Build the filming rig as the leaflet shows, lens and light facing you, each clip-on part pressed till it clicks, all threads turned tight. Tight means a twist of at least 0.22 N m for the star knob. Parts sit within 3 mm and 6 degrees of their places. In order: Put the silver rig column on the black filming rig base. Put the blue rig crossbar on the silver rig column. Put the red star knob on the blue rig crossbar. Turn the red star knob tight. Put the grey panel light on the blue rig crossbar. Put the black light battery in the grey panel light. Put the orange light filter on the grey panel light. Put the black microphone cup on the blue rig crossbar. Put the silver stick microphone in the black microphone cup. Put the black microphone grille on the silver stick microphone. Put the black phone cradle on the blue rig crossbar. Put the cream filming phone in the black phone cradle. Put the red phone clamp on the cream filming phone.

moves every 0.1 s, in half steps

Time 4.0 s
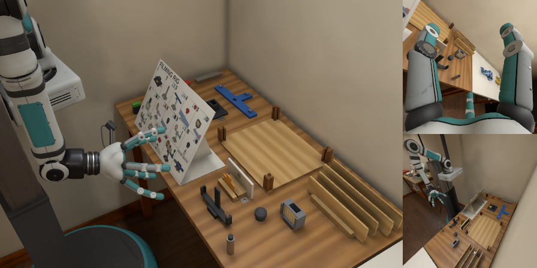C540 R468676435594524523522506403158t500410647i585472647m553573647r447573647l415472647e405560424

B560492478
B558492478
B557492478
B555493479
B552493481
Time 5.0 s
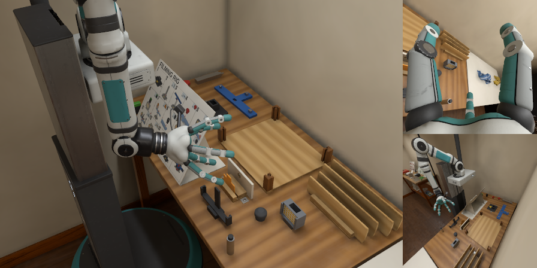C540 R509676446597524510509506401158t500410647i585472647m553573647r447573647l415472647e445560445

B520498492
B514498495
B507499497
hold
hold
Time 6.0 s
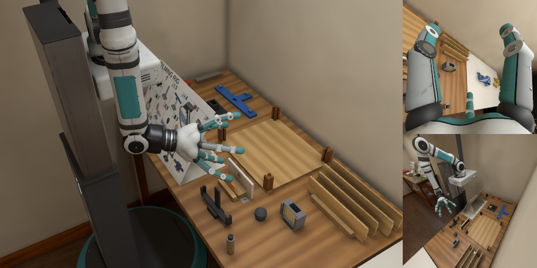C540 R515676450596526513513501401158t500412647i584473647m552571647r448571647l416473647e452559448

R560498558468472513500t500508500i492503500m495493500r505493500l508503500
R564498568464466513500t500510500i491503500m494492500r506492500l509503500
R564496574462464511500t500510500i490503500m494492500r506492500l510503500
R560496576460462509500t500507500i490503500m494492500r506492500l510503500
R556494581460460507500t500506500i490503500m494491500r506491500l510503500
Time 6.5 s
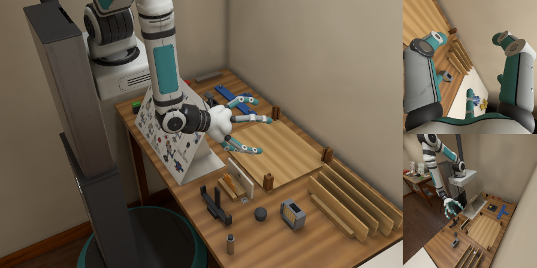C540 R532677469585543530545471415131t500426647i569478647m543559647r457559647l431478647e466550463

R552494585462460505500t500505500i490503500m494491500r506491500l510503500
R550494587462460503500t500506500i490503500m494491500r506491500l510503500
R546494589462458501500t500507500i490503500m493491500r507491500l510503500
R541494593462456499500t500508500i489503500m493491500r507491500l511503500
R537496595462456499500t500508500i489504500m493491500r507491500l511504500
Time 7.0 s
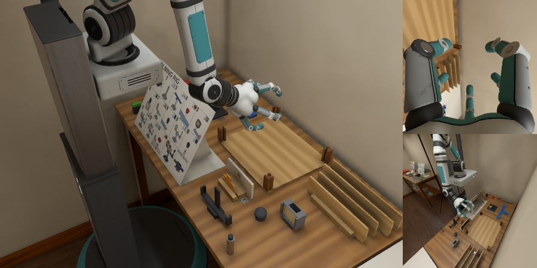C540 R544676494570558543572447455102t500436647i554482647m533545647r467545647l446482647e475543483

R533496597464454497500t500509500i489504500m494491500r506491500l511504500
R527498599466452495500t500509500i495502500m497496500r503496500l505502500
R521502599466452495500t500509500i496501500m497497500r503497500l504501500
R519502600468452495500t500505500
R513506602468450493500t500505500
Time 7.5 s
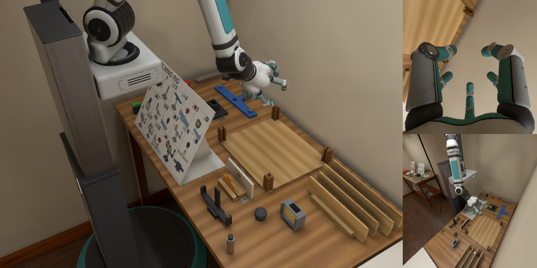C540 R550677522551570549577437510083t500448647i546485647m528539647r472539647l454485647e478540500

R507510600470448493500t500502499i498501499m499498499r501498499l502501499
R503512600472448493500t500506499i491503498m495492498r505492498l509503498
R499514598472448491500t500502500i499500500m500499500r500499500l501500500
R495518598472446491500t500503500i498501500m499498500r501498500l502501500
R493520596474446491500t500500501i504499501m502503501r498503501l496499501
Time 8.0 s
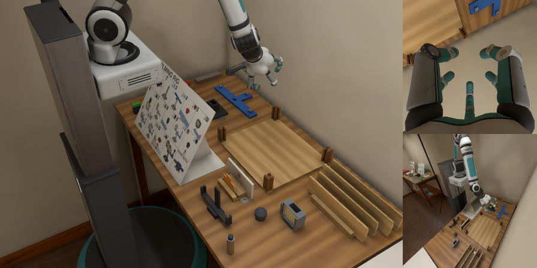C540 R550682550532581549553442561074t500453647i542486646m526535646r474535646l458486646e482541515

R491524594476444489500
R487526594478444487500
R485528594478442487500
R484530592480442487500m501501500r499501500
R482534593482440486500
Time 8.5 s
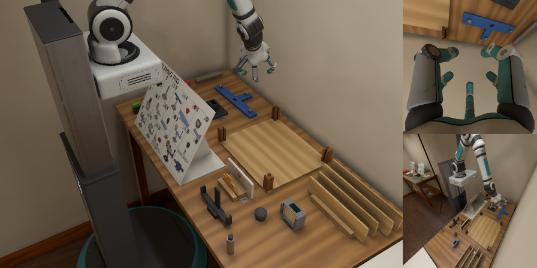C540 R546691576517588544504455589078t500453647i544486647m527538647r473538647l456486647e487546531

R480536593484440486500
R478538593484438486500
R476538593486438486500
R472540593488438486500
R470540593490436486500
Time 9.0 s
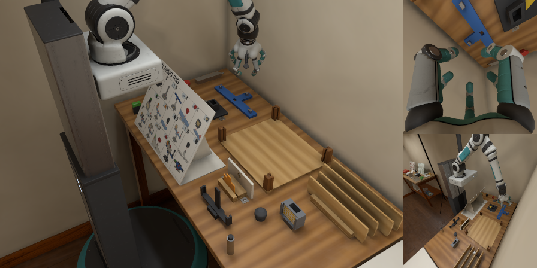C540 R539702602504593537446471579078t500453647i544486647m528538647r472538647l456486647e490556549

R468540591492436488500
R466540589492436488500
R462542587492436488500
R458542587494436488500
R458542585494436490500
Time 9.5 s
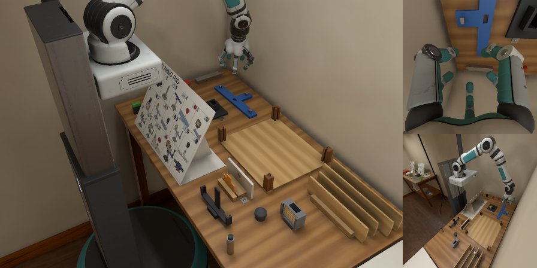C540 R529715627494596528407484534078t500453647i544486647m528538647r472538647l456486647e489570566

R456542583492436490500
R454542581494438488500
R454540579494438488500
R454540579492436488500
R456540579494438486500
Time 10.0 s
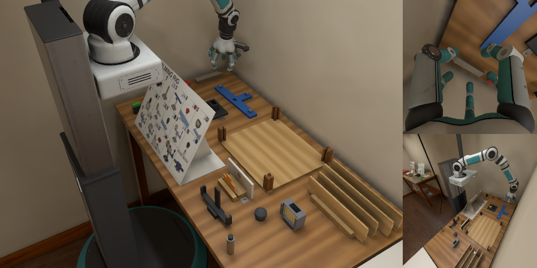C540 R516727649491598515403495475078t500453647i544486647m528538647r472538647l456486647e482588583

R462534567496448486500
R469524551496460490500
R483510526498478494500
hold
hold
